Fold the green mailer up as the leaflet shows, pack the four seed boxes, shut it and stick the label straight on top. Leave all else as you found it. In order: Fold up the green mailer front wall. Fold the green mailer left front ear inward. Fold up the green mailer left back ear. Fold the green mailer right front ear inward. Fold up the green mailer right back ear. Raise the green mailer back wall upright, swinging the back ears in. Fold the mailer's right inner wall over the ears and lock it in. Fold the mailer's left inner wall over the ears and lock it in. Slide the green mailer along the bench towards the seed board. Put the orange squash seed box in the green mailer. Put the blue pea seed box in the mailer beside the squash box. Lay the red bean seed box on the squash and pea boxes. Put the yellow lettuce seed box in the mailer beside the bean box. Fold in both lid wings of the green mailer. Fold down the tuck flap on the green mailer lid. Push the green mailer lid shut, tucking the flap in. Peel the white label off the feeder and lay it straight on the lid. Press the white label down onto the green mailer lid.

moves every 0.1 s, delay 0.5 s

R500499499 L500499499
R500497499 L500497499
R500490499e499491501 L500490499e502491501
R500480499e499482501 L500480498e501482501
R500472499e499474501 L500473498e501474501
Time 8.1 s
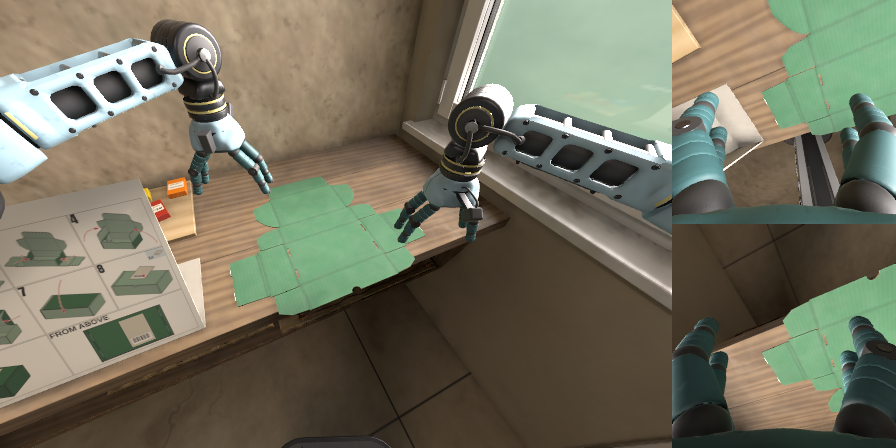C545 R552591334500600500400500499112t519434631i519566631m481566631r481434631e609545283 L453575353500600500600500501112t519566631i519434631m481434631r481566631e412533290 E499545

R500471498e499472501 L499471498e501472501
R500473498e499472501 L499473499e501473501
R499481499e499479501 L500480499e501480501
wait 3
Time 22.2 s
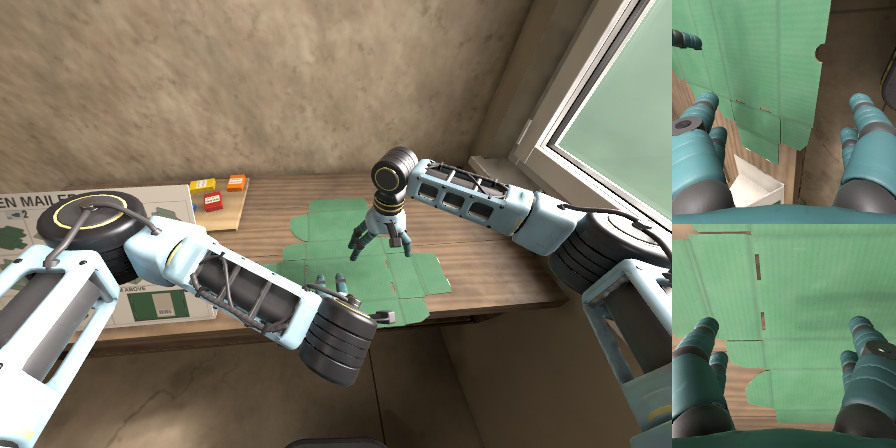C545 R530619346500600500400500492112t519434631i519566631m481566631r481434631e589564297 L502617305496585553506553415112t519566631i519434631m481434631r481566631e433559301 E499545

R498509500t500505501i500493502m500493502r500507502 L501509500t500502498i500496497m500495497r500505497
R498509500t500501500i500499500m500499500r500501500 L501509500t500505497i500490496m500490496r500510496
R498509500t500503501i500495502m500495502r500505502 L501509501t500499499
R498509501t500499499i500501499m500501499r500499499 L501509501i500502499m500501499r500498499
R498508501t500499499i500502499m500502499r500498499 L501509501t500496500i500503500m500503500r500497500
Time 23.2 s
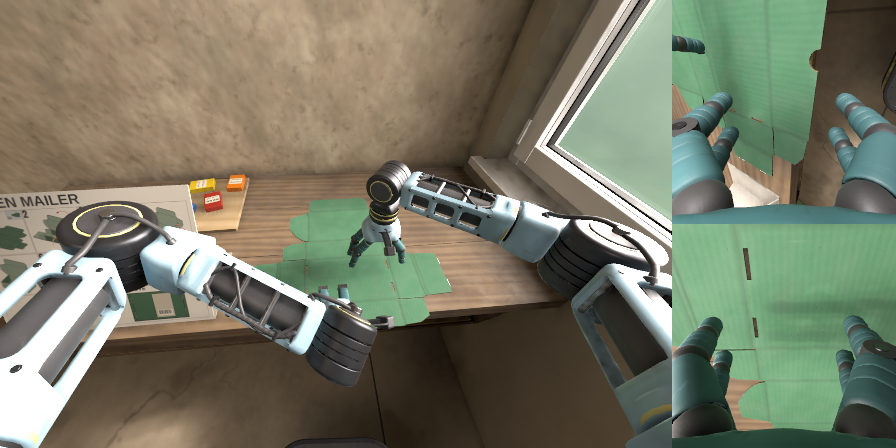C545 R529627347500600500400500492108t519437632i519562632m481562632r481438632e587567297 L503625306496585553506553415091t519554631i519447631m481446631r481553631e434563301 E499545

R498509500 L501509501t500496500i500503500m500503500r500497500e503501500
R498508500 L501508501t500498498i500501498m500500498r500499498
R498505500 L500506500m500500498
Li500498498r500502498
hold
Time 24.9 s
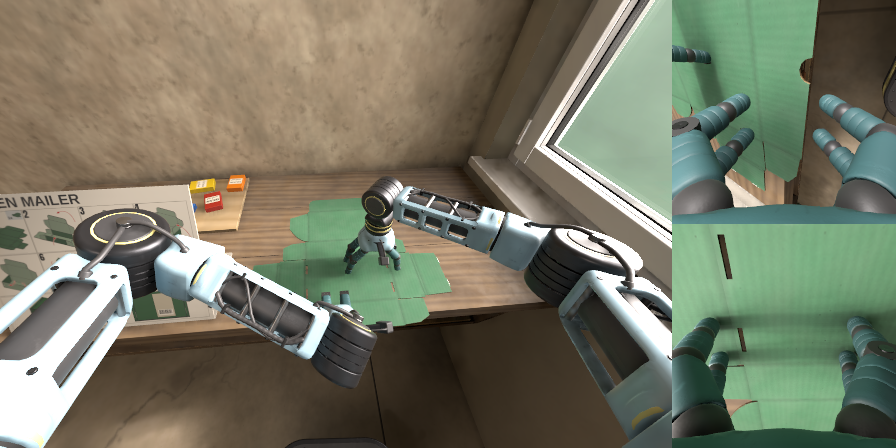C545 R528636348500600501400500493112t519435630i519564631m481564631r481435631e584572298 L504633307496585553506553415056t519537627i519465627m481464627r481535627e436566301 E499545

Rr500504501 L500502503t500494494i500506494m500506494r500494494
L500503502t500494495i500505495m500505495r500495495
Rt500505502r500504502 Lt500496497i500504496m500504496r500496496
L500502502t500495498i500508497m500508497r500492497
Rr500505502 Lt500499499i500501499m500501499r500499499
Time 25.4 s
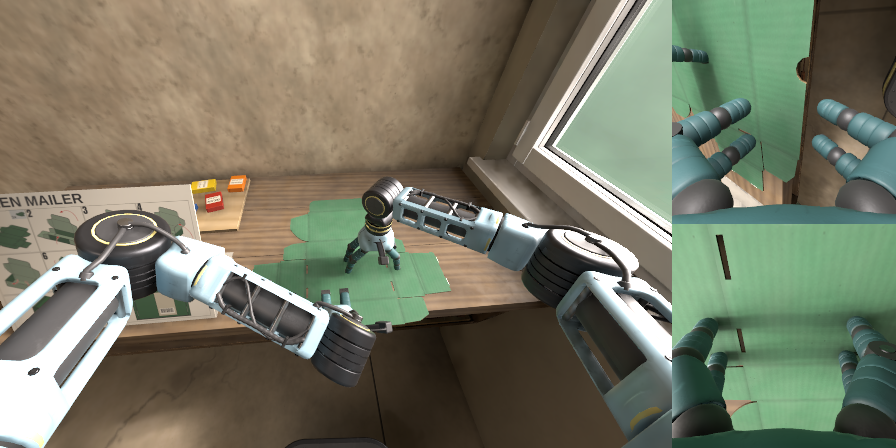C545 R528636350499600501400499493112t519434630i519564631m481564631r481434630e584573299 L504634308496585553506553416053t519534618i519466618m481466618r481534618e436567302 E499545

Rt500506502 Lt500495498i500507497m500507497r500493497
Ri500499500m500499500 Lt500502500i500498500m500498500r500502500
Rr500505502
Rt500506502m500499500r500505502 Lt500503501
Rr500506502
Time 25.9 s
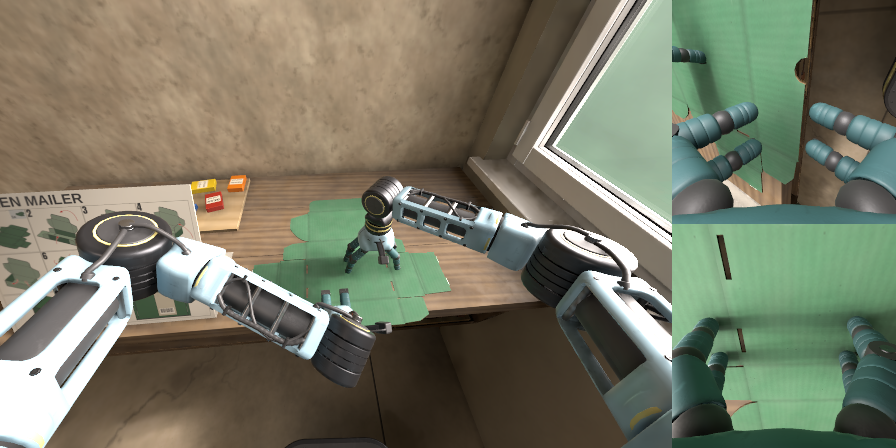C545 R528636350500600500400500493112t519434631i519564631m481564631r481435630e584572299 L504634308496585553506553416037t519526611i519473611m481474611r481527611e436567302 E499545

hold
Rt500507503 L500501504
Rm500498501
Ri500498502r500506503 L500501504
Rt500508503
Rr500507503
hold
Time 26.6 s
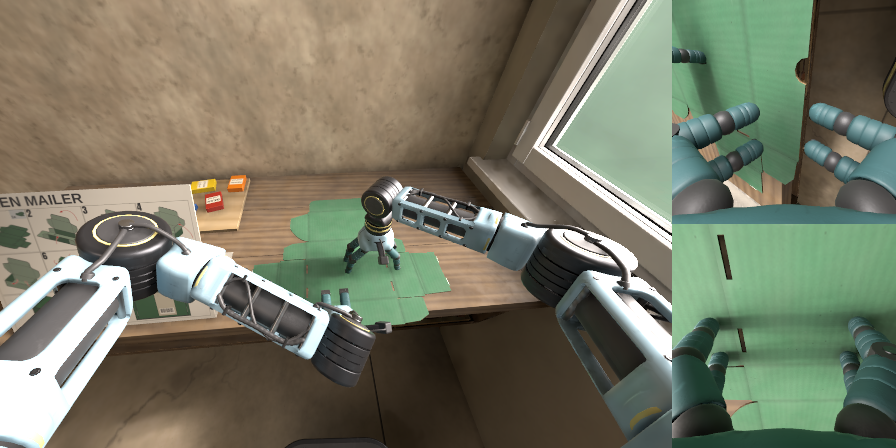C545 R528636350500600500400500493112t519435631i519565630m481565630r481435631e584572299 L504634309496585553506553416037t519527611i519474611m481474611r481526611e436567302 E499545

Rm500498501
R500518499t500508502i500497501r500507502
R500516499
R500514499m500497502
Rt500508502
Ri500496502
R499514499
hold
Ri500495502m500496502
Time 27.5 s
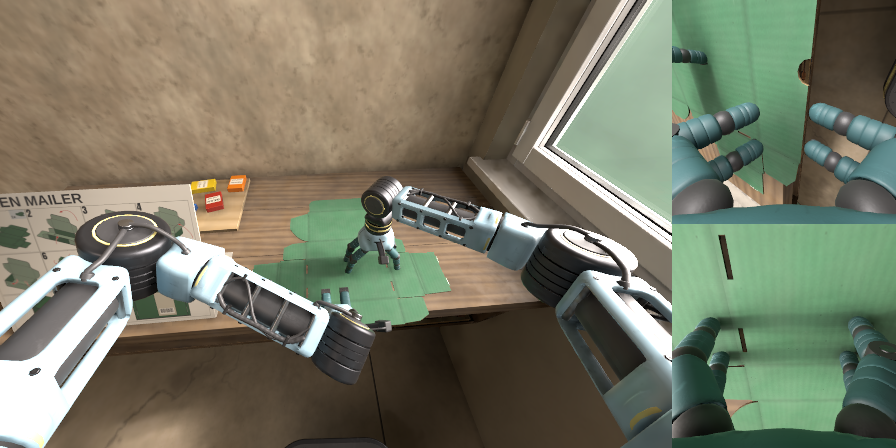C545 R528636350500600500400500493112t519436631i519565631m481565631r481436631e584572299 L504634309496585553506553416037t519527611i519474611m481474611r481526611e436567302 E499545

Rt500507503
R505514499m500495501 L504501501
R517514497i500495502m500495501 L512501500
R528514496 L519501499
R538515495i500494502 L524500498
R543515494t501501501i500493502r500501501 L527500497
R543515494t501500500m500494502r500499500 L527500497
R541515494t501500500i500492502 L525501498e524501499
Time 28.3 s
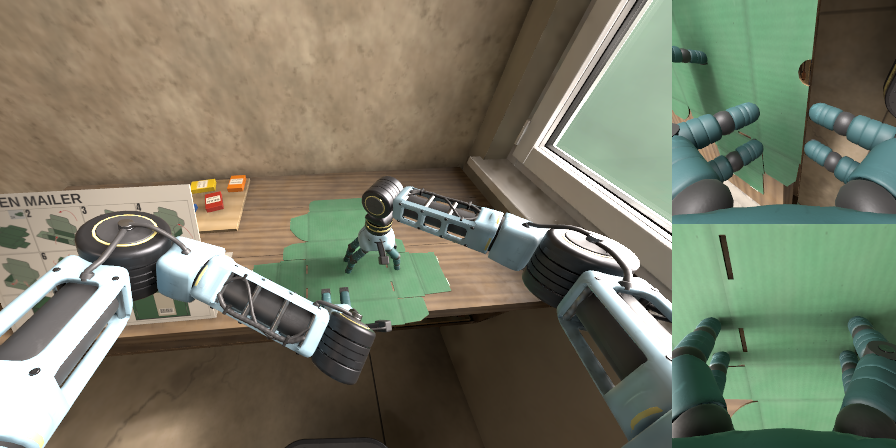C545 R528636349500600500400500493112t519436631i519565631m481565631r481436631e584572299 L504634309496585553506553416037t519527611i519474611m481474611r481526611e436567302 E499545

R538515495t501499499m500494502r500499499 L524501498
R535515495t501499500i500492502r500498499 L525501498
R530515495t501498499r500498499 L526500498
R521515495t501498500r500497499 L526500498500501500500
R510515496499498501500t501498500e506502495 L525501498
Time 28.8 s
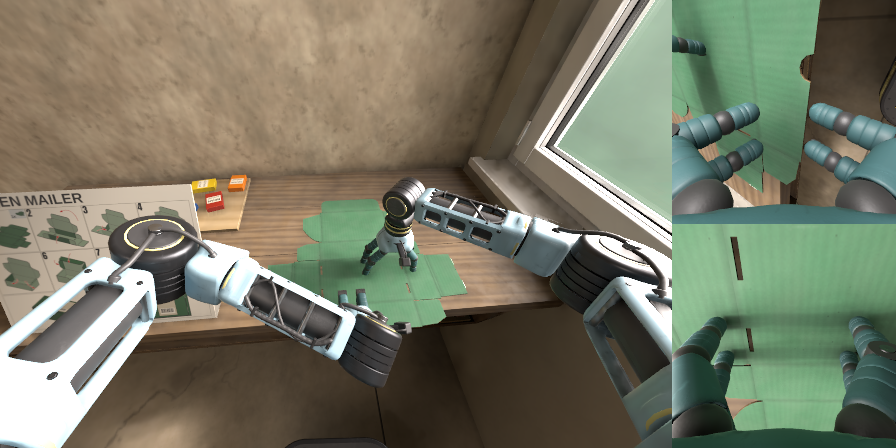C545 R541636348502600500400502493109t518440633i519565631m481565631r481440633e594572295 L513634308496585553506553415037t519527611i519474611m481474611r481526611e445569302 E499545

R504515496499497501500r500497500e503502497 L521501498
Rt500497499r500497499e502502498
Ri500493503r500497499
hold
Rt500497500m500496502
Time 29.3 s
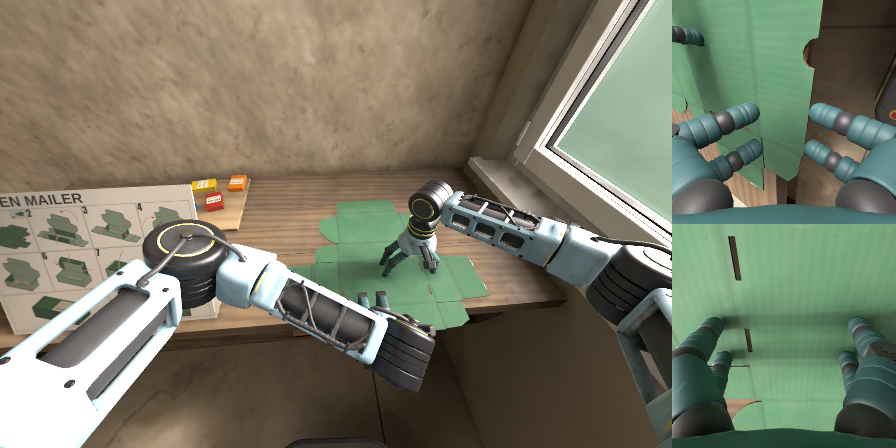C545 R552636346501600501400501493110t519438632i519564631m481564631r481439632e602571289 L523634307496585553506553416037t519527611i519474611m481474611r481526611e456570301 E499545

hold
hold
Rt500498499i500494502m500497501
Rr500499500 L502501500
Ri500495502m500498501 L503501499
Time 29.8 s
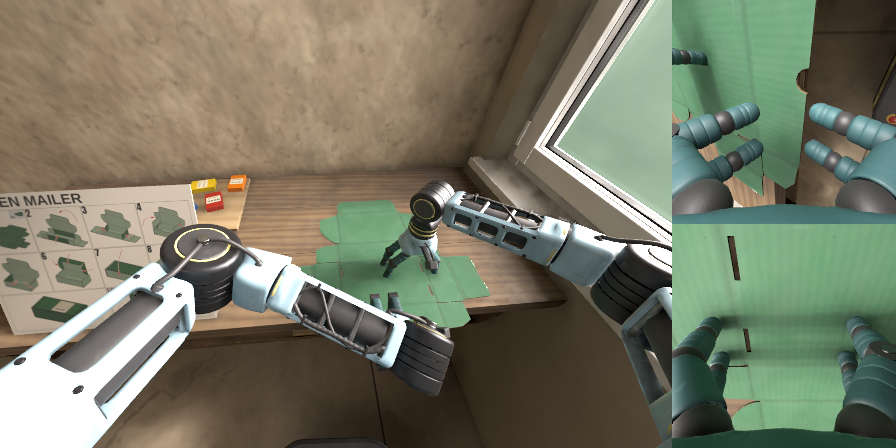C545 R552636346500600501400500492110t519437631i519563631m481563631r481436631e603570289 L528635306497585553506553415037t519527611i519474611m481474611r481526611e460571299 E499545

Rt499498499
hold
Rm500498501
Rm500498501
hold
Rt500498500
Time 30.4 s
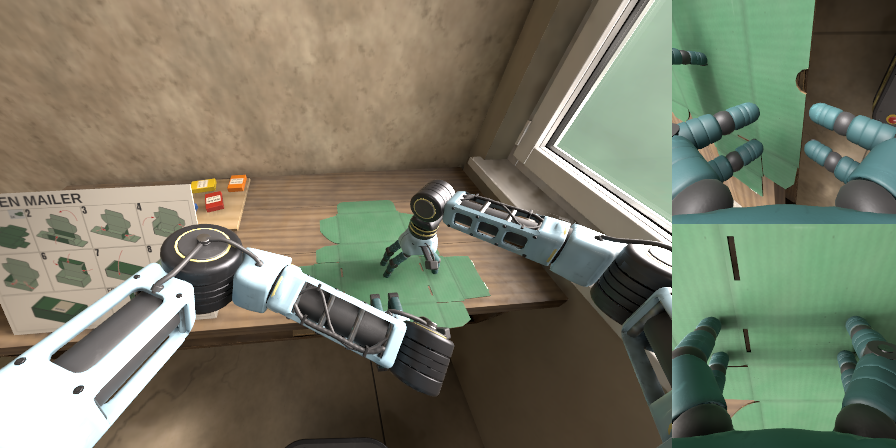C545 R552636346500600500400500492111t519436631i519563632m481563632r481435631e603570289 L529635306497585553506553415037t519527611i519474611m481474611r481526611e460571299 E499545

Ri500495501
Rm500499500r500500501
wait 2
L497512502
L492523504
L491524509
Ri500495502r500501499 L493515514
Rt499499499 L496501517e493494503
L497489518
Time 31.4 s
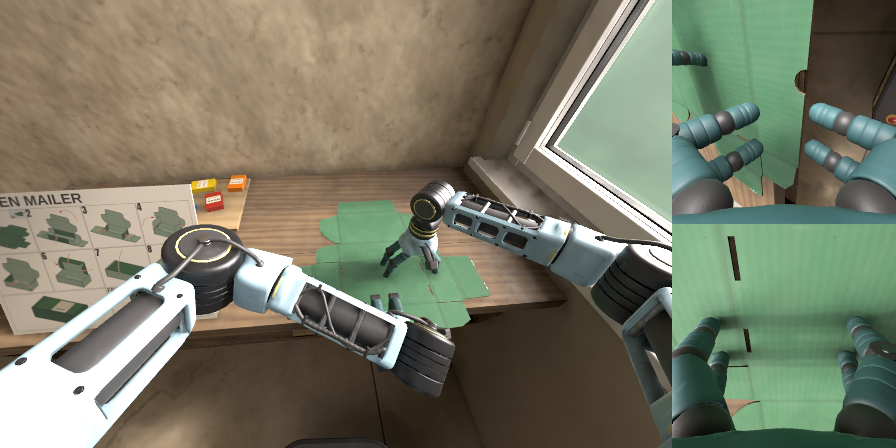C545 R552636346500600501400500492112t519435631i519564631m481563631r481435632e603570289 L529635306497585553506553415037t519527611i519474611m481474611r481526611e460571299 E499545

Rm500499501 L496476517
L495467517
Rt500499500 L494465521
L494467527i500501500
Ri500494503r500500501 L493476535499500501500t500497498i500504498m500504498r500495498
